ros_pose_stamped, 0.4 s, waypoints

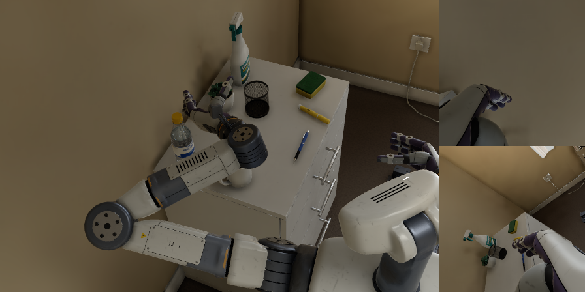R 439 44 339, 17 98 -12, 91 -20 -35, 96, tips 15 -12 123, 21 106 124, 4 106 125, -13 107 122, -28 104 102. L 415 470 466, 97 24 4, 20 -88 43, 96, tips 15 12 123, 21 -106 124, 4 -106 125, -13 -107 122, -28 -104 102. Base. Camera -433 84 1360, 59 26 -76, 30 -95 -9
right_pose: {position: {x: 0.4388, y: 0.0438, z: 0.3389}, orientation: {x: -0.651, y: -0.370, z: -0.423, w: 0.511}}
right_gripper: {position: 0.0960}
right_thumb: {thumb_x: 0.0149, thumb_y: -0.0120, thumb_z: 0.1231}
right_index: {index_x: 0.0211, index_y: 0.1056, index_z: 0.1242}
right_middle: {middle_x: 0.0039, middle_y: 0.1063, middle_z: 0.1253}
right_ring: {ring_x: -0.0126, ring_y: 0.1067, ring_z: 0.1216}
right_little: {little_x: -0.0281, little_y: 0.1043, little_z: 0.1022}
left_pose: {position: {x: 0.4153, y: 0.4698, z: 0.4657}, orientation: {x: 0.653, y: 0.231, z: 0.718, w: 0.072}}
left_gripper: {position: 0.0960}
left_thumb: {thumb_x: 0.0150, thumb_y: 0.0120, thumb_z: 0.1231}
left_index: {index_x: 0.0211, index_y: -0.1056, index_z: 0.1242}
left_middle: {middle_x: 0.0040, middle_y: -0.1062, middle_z: 0.1253}
left_ring: {ring_x: -0.0126, ring_y: -0.1069, ring_z: 0.1215}
left_little: {little_x: -0.0281, little_y: -0.1044, little_z: 0.1022}
base: {forward: 0.0000, left: 0.0000, turn_left: 0.000}

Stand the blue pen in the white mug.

right_pose: {position: {x: 0.4388, y: 0.0437, z: 0.3390}, orientation: {x: -0.651, y: -0.370, z: -0.423, w: 0.511}}
left_pose: {position: {x: 0.4154, y: 0.4700, z: 0.4657}, orientation: {x: 0.653, y: 0.232, z: 0.718, w: 0.071}}
base: {forward: 0.0474, left: -0.0063, turn_left: 0.211}
